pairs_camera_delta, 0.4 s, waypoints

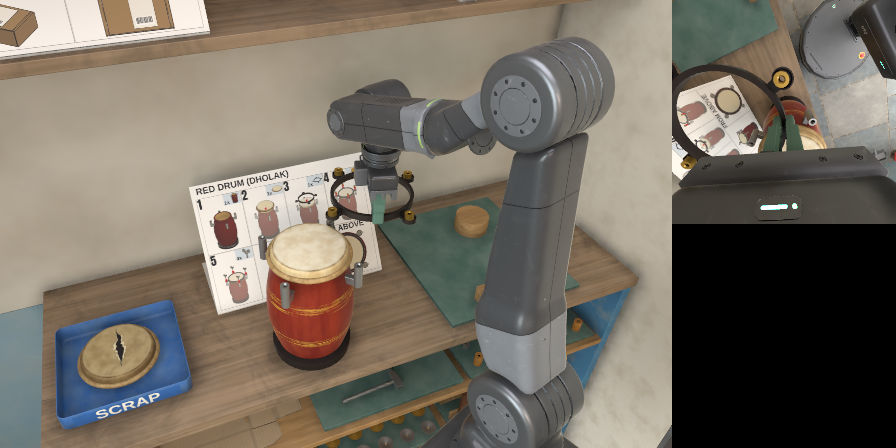R 78 -17 1051, 0 79 61, 7 61 -79, 6. Base. Camera 967, 0 -79 -62

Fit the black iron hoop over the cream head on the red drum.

position x=-60 y=+44 z=-42 rotation rx=+0.5 ry=-17.5 rz=-13.2 grip=-5
